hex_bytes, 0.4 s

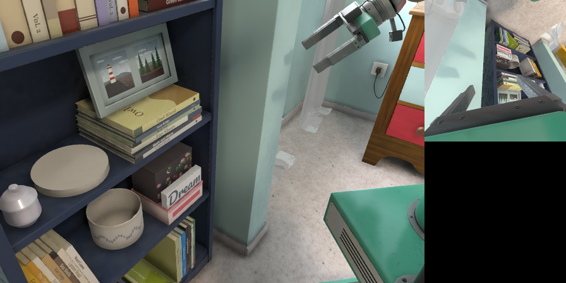R 259 289 816, -73 67 7, 2 13 -99, 110. Camera 1152, 2 56 83, 100 -3 0

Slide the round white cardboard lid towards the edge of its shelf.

7E281F89F7FC82F7A9000
